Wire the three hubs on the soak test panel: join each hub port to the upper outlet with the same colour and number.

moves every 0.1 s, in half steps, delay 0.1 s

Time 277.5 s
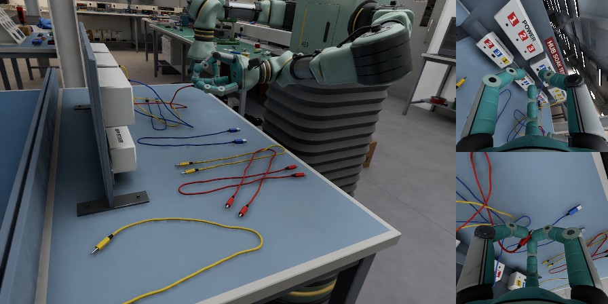C527 R483563486498600499574501433006t500485632i505505631m491505632e478503557 L486543430405510472490401497026t500521646i518489646m481489647e572516387

R473478486503398508500t500510493i496491495m506493494
R471480487503398508500i497491495
R469480487505398509500t500509494
R469480487505398509500
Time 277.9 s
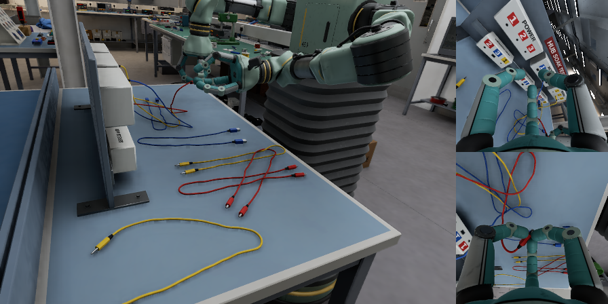C527 R478560483494600498599506488005t500485632i505504631m491505631e478496555 L486542430405510472490401497026t500521646i518489646m481489647e572516387

R470480485507398509500
R470480485507398509500
R470482485509398510500
R469480487509398510500
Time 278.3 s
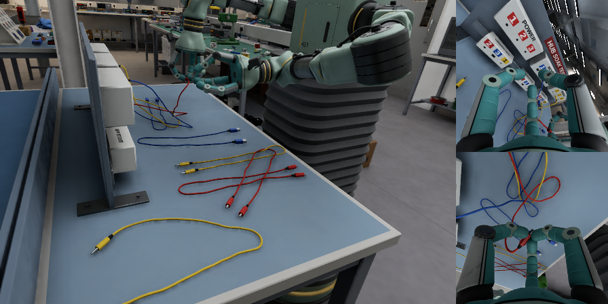C527 R472557480490599497587510548005t500485632i506504631m491505631e479490552 L486542430405510472490401497026t500521646i518489646m481489647e572516387

R469480487510398511500
R469480487510398511500 L501496507
R469482487512398512500i498491496m505493495 L498498525
R469480487512400512500 L491498551
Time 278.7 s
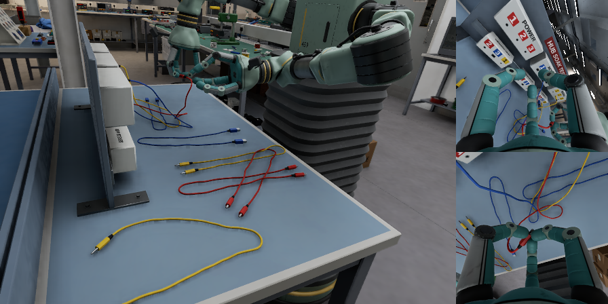C527 R466554477486599495542510590005t500485632i506504631m491505631e481485550 L486542430405510472490401497026t500521646i518489646m481489647e572516387

R473482486513408510500 L484500589
R474482489511418509500 L476498616e405556579
R479486493509432508500 L473498634e397566597
R483488495508444508500 L474498637499500502500e402562606
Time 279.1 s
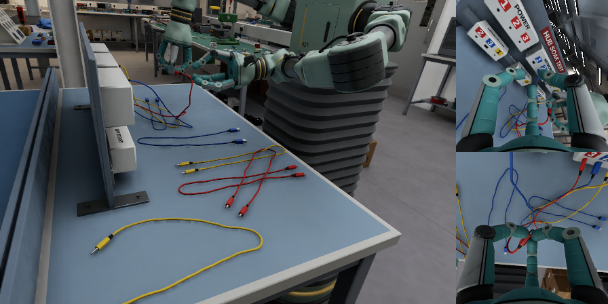C527 R461551474483598494486503599005t500485632i506504631m491505631e482482547 L483543442405510472490401497026t500521646i518489646m481489647e562523395

R490492498507462505500t500508495i499493498m503493496 L476498627
R496494498505476504500t500507495i500495498m501494497 L480498611
R500496500501488503500 L487498581
Rt500508495 L492498553
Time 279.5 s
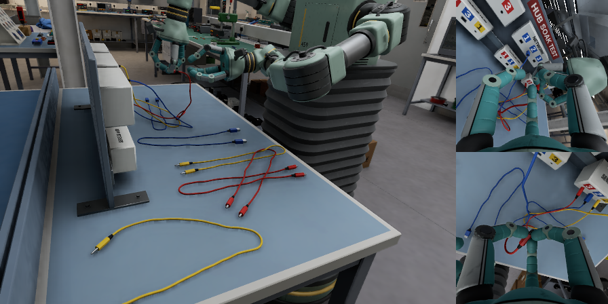C527 R458550473481598494460498592006t500485632i506504632m491505632e483481546 L478543465405510472491400498026t500521646i518489646m481489647e546534413

Rm502495497 L498496525
hold
R503496499
hold
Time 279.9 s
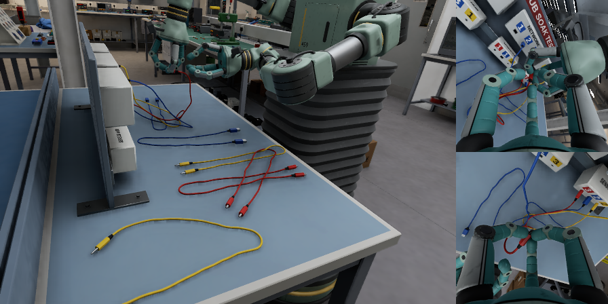C527 R457550473481598493458498591006t500485632i506504631m491505632e483481546 L477543471405510471491400498026t500521646i518489646m481489647e543537419

hold
L504498502
hold
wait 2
R504498502
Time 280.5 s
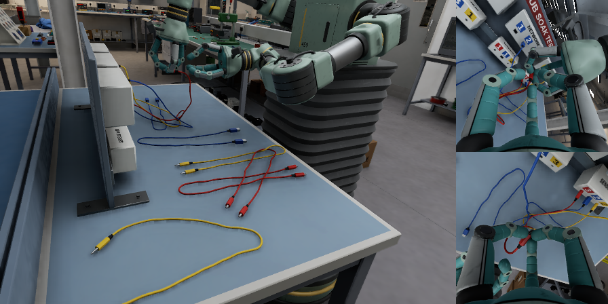C527 R457550473481598493458498591006t500485632i506504631m491505632e483481546 L477543471405510472491400498026t500521646i518489646m481489647e543537419

R504498500
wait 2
L497498507
L491498516
L480506526502498501500
L472514529
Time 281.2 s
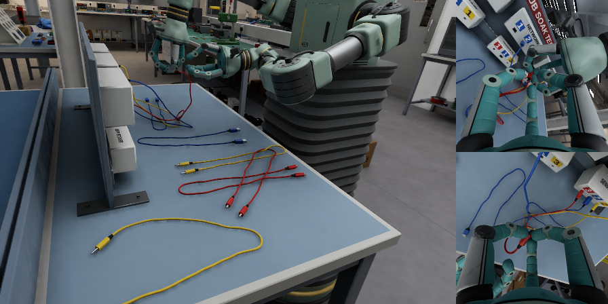C527 R458550473481598493458498591006t500485632i506504631m491505632e483481546 L476543473405510472491400498026t500521646i518489646m481489647e542537420

L466524523501498498500e480490526
L464526508e483478514
L467520497e488472503
L471510492e491472496
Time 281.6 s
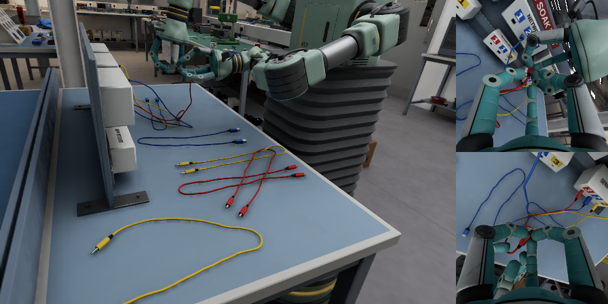C527 R458550473481598493458498591006t500485632i506504631m491505632e483481546 L469547476405510470490401497026t500521646i518489646m481489647e539537425

L479500493e493476497
L483498495e494482498
Rt500509494 L488498497e496486500
Le496488500
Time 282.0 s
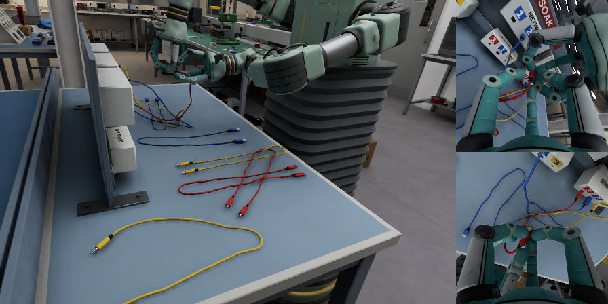C527 R458550473481598493458498591006t500485632i506504631m491505632e483481546 L465549475405510471490401497026t500521646i518489646m482489647e538534425

L498496499
hold
hold
hold
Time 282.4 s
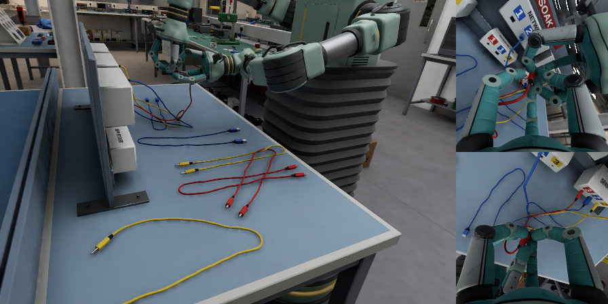C527 R458550473481598493458498591006t500485632i506504631m491505632e483481546 L464548474405510471490401497026t500521646i518489646m482489647e538532425

hold
Lm501501500
Lt500496500i497502500m500501500
Lt500495500i496502500
Lt500495500i496502500
Lt500495500i496502500
Lt500495500i496503500
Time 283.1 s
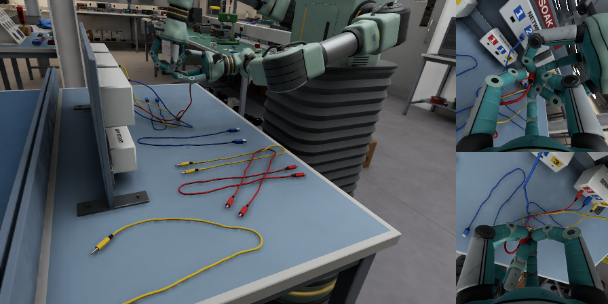C527 R458550473481598493458498591006t500485632i506504631m491505632e483481546 L464548474405511471490401497021t500516646i515491646m482489647e538532425

Lt500495500i496503500
Lt500495500i496503500
Lt500498499i497502499m503502499
Lt500494497i492505495m510506496
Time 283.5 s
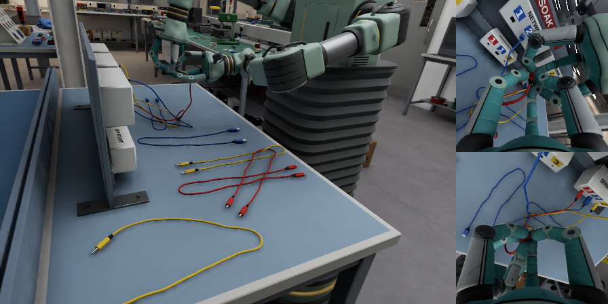C527 R458550473481598493458498591006t500485632i506504631m491505632e483481546 L464548474405510471490401497015t500511647i512493647m481489647e538532425

Lt500490494i486508491m515509492
Lt500488493i485509490m515510492
Lt500487493i485510490m509508495
R502498501500500500500t500509494i498494498m503493496 Li485511490m504507497
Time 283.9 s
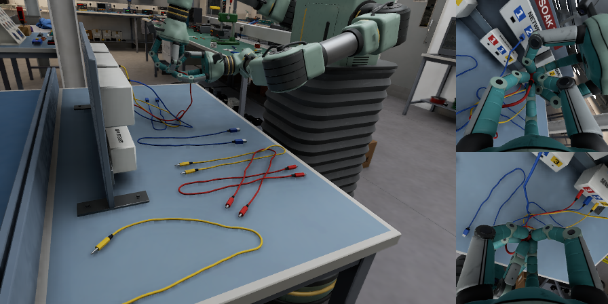C527 R458550473481598493458498591006t500485632i506504631m491506632e483481546 L464548474405510471490401497007t500510646i510493646m491492643e538532425

Rm502494496
Rt500509493i498493497m503493495 Li486511490m504507497
Rt500510493i497493496m504492495
Rm505492494
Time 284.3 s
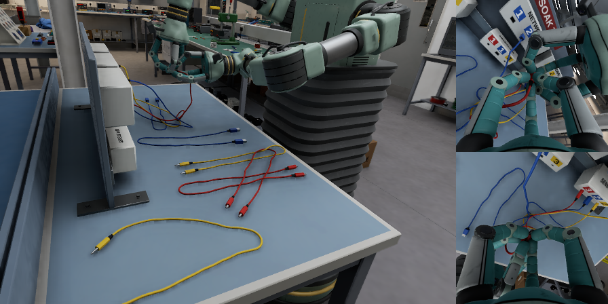C527 R458550473481598493458498591006t500485632i506504632m491506631e483481546 L464548474405510471490401497006t500510646i510494646m490492644e538532425

Rt500509494i497492496 Li486512490m504508497
hold
Lt501487493i485513489
Rt500507495i497495497m504495496 Lt501486492m504509497
Rt500502499i499498499m501498499 Lt501486492i485513489
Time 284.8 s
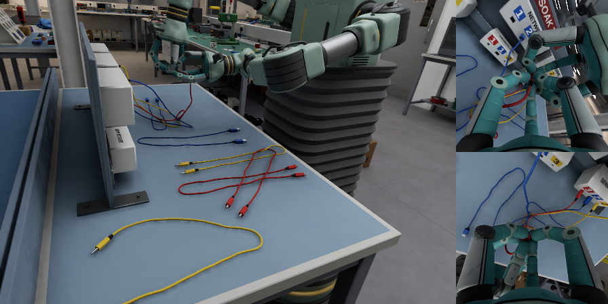C527 R458550473481598493458498591006t500485632i506504631m491506631e483481546 L464548474405511471490401497006t500510646i510494646m490492644e538532425

R504498500t500499500i501500500m499500500 Lt501486492
Rt500498500i502501500m498501500
Rt500497500i503502500m496501500
Rt500496500i504502500m495501501 Lt501485492i486514489m504508497
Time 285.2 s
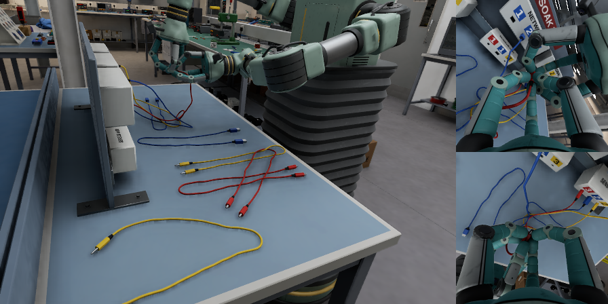C527 R458550473481598493458498591008t500484632i507505632m491507631e483481546 L464549474405511471490401497006t500510646i509494645m490493644e538532425

Rt500495500i510505500m490503501 Lt501485492
Rt500498500i509504501m489503502 Lt501485492
Rm489503503 Lt501485491m504507497
Rm489503504 Lt501485491
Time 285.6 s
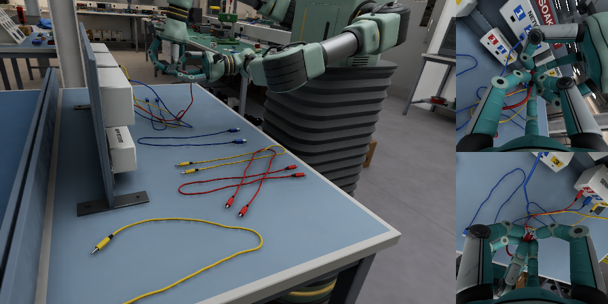C527 R458550473481598493458498591020t500479632i515509632m487509630e483481546 L464549475405511471490401497005t500509646i509496645m489493644e538532425

Rm489502504 Lt501485491
Rm488502504 Lt501485491
R506498502m488502504 Lt501485491
R501496503m488502505 Lt502485491m504508497
R499490502m488502505 Lt502485491i486512489
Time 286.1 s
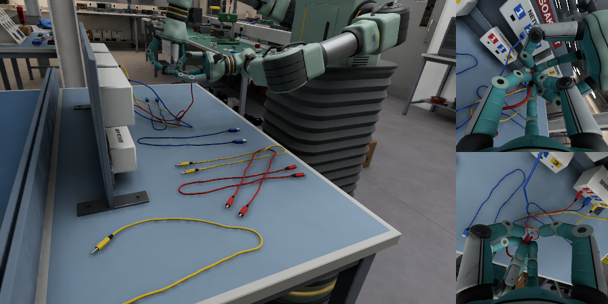C527 R457549473481598493457498590024t500479632i517510632m484511630e483481546 L465549475405511471490401497005t500509645i509496645m489493644e538533425

R494482504 Lt502485491
R490470509 Lt502485491m504507498
R487454531m491503504 Lt502485491m505506498
R483442554m498501501 Lt502487492i489511492m502504499
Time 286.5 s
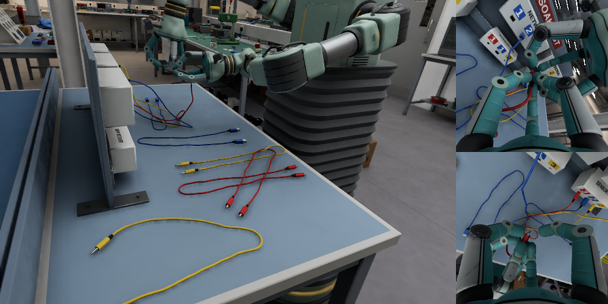C527 R456547473481598493457498590029t500479632i517510632m476511634e483480545 L464548475405511471490401497005t500509645i508496645m487494645e538532425

R487440575m506499498 Lt502486492
R495450583m509498497 Lt502486492i489511491m504504498
R498464571 Lt502486492i488512491
R499476548 Lt502486491m505505497
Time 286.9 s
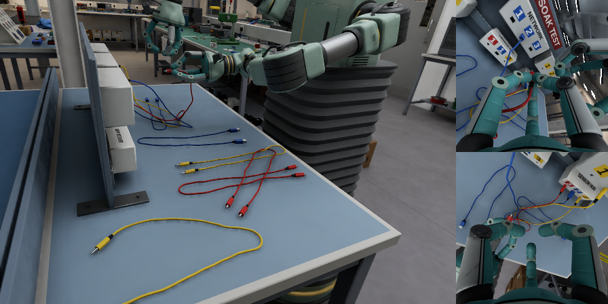C527 R453538484481598493458498591028t500479632i517510632m478512634e483474556 L464548474405510471490401497005t500508645i508496645m487494645e538532425

R501488522 Lt502486492m506505497
R501494507 Lt502486491i488512490
Lt502485491
Lt502485491m507505496
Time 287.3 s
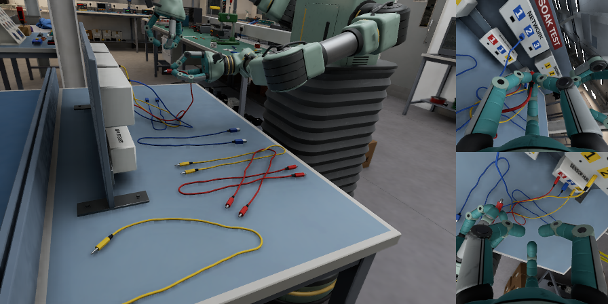C527 R453535490481598493458499591025t500479632i517510632m481511633e484472562 L464548474405511471490401497005t500508645i508496645m487494645e538532425

Lt502485491i488513490
Lt502485491
Lt502485491
Lt502485491
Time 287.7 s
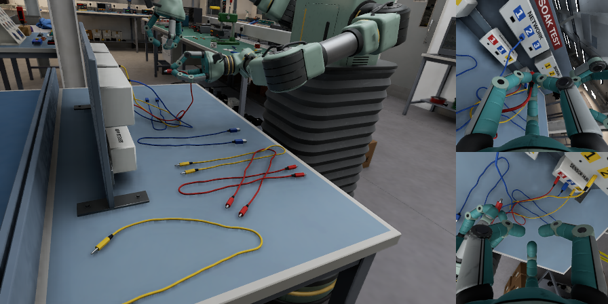C527 R453535491481598493458498591025t500479632i517510632m481511633e484472562 L464548474405510471490401497005t500508645i508496645m487494645e538532425

Lt502485491
Lt502485491
Lt502485491
L504498500t502485491
L505498498t502485491m506504497
Lt502485491
Lt502485491
Lt502485491
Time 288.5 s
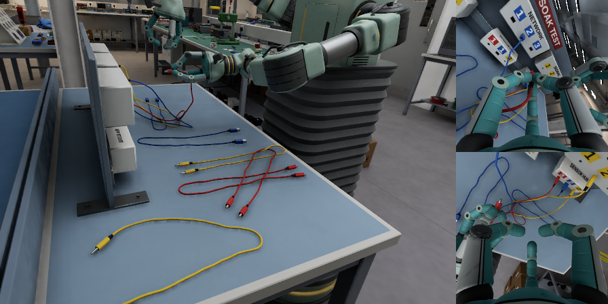C527 R453535490481598493458498591025t500479632i517510632m481511633e484472562 L464549474405511471490401497005t500508645i508496645m487494645e538532425

Lt502485491
Lt502485491
R506498502500506500500 Lt502485491
R509498508499516497500 Lt502485491
R516498518495538496500 L505496489t502485491
R524498530491562492500 L511494470500498500500t502485491
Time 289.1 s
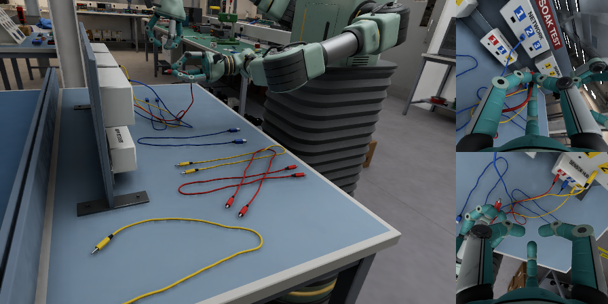C527 R453535491482598494463499593025t500479632i517510632m481511633e484472562 L464549474405511471490401497005t500508645i508496645m487494645e538532425

R529500539487582490500 L518492438t502485491
R533500545485594489500 L527492403500496500500t502485491
R534502547488598488500 L532490379501496498500t502485491e558452401
R537502546488600488500 L536488365t502485491
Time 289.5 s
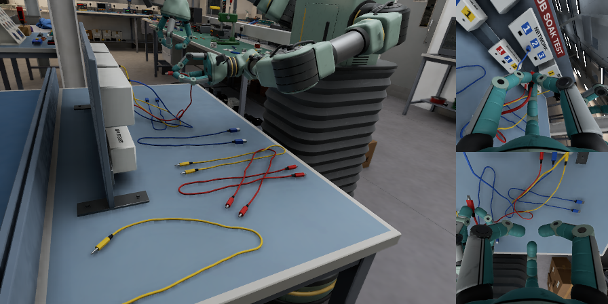C527 R458536498485599494511507599025t500479632i517510632m481511633e483473569 L467548463405511469490401497005t500508645i508496645m487494645e542531417

R537502546490600489500 L533488364501496498500t502485491
R536502548490602489500 L526492363501496498500t502485491
R534500547491602490500 L508498375501496498500t502485491m507504497e569446430
R533500549491602490500 L485504393t502485491
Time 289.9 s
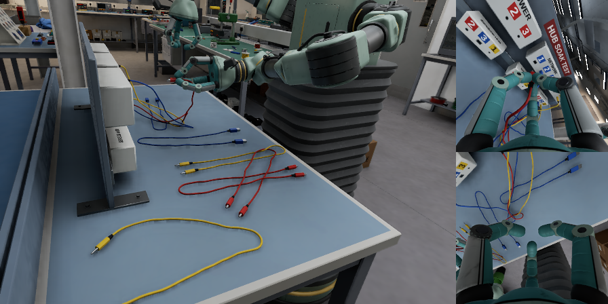C527 R464537506488599496566511574025t500479632i517510632m481511633e483475577 L472547438406512467489401496005t500508645i508496645m487494645e555521399

R533502549493602491500 L460512420500498500500t502485491
R533504549493602491500 L445518441t502485491
R533504549495602491500 L439518459t502485491m507505496
R534502547495602491500 L443516471t502485491
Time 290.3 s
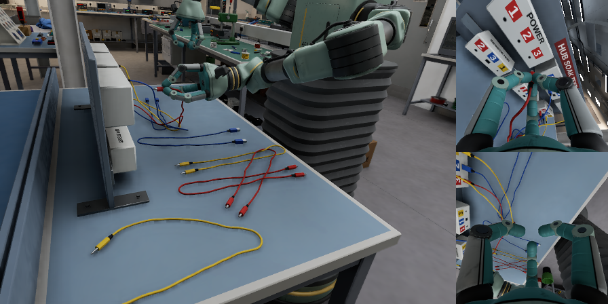C527 R469537515492600497597508521025t500479632i517510632m481511633e484478586 L465549424407512466489401496005t500508645i508496645m487493645e562515393

R534500547497602492500 L455512478t502485491
R536500548497602492500 L469508487t502485491e481494514
R534500547499600491500 L484504491t502485491
R533502545499594493500 Lt502485491
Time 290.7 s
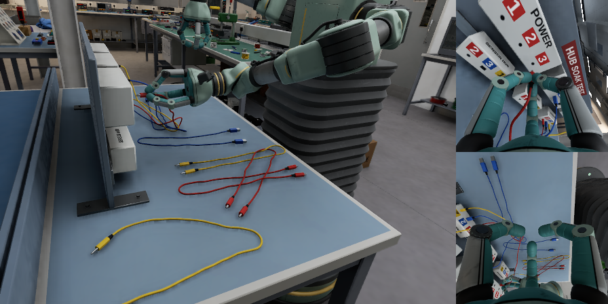C527 R475538523496600499592503460025t500479632i517510632m481511633e485481593 L457552420407512466489401496005t500508645i508496645m487493645e559515396

R529500539501582494500 Lt502485491
R525500533500568496500 L502496501t502486491
R518500523502552496500 Lt502486491
R513500514501536498500 Lt502485491
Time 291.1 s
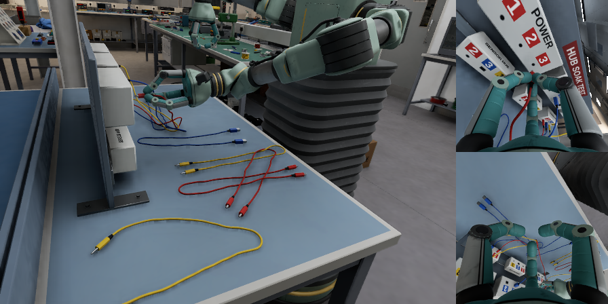C527 R480538530499600500562500422025t500479632i517510632m482511633e486484600 L457552420407512466488401496005t500508645i508496645m487493645e558514396

R508498508501520498500 Lt502485491
Lt502486491
Lt502486491
Lt502486491
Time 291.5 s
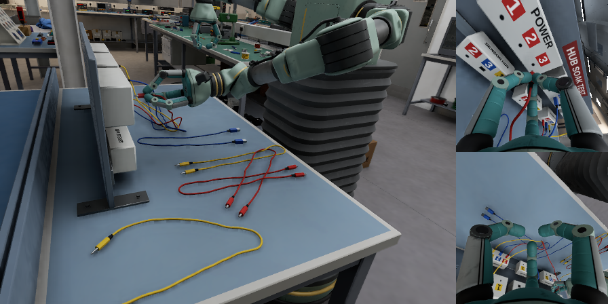C527 R481539532500600500552500415025t500479632i517510632m482511633e487485602 L456552420407512466488401496005t500508645i508496645m487493645e558514396

Lt502486491
Lt502486491i488513491
Lt502486491
Lt502486491
Lt502486491i488513490
Lt502486491
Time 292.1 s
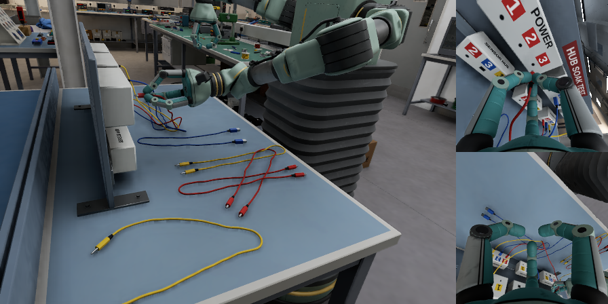C527 R481539532500600500552500415025t500479632i517510632m482511633e487485602 L456552420407512466488401496005t500508645i508496645m487493645e558514396

Lt502486491
L499496497t502486491
L490496493t502486491
L483496488t502486491
L479496489t502486491
L481498489t502486491
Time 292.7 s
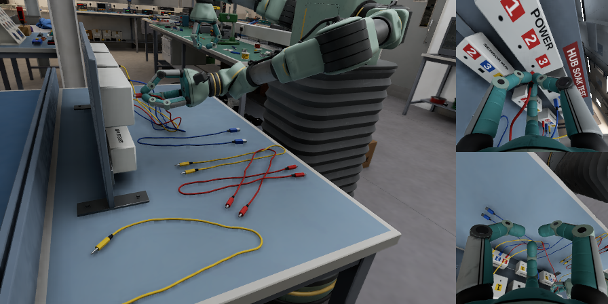C527 R481539532500600500552500415025t500479632i517510632m481511633e487485602 L455552419407512466489401496005t500508645i508497645m487493645e557514396

L483498493t502486491
L488498493t502486491
L490496493501500498500t502486491
L492494494t502486492
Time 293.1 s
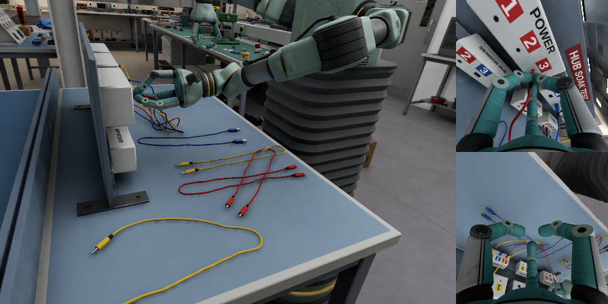C527 R481539532500600500552500415025t500479632i517510632m482511633e487485601 L451552417407512466488401496005t500507645i508497645m487493645e556514398

L492494494t502487493i488512491
L493498495501500498500t502487492m508505496
Lt502486492
Lt502486492
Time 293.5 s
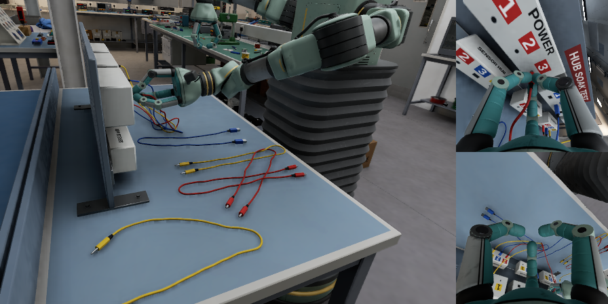C527 R481539532500600500552500415025t500479632i517510632m482511633e487485601 L451552417407513467487401495004t500508645i508497644m487493645e555513398

Lt502487492i489512491
Lt502488492
Lt502487492
Lt502487492
L498498499t502487493
Lt502487493
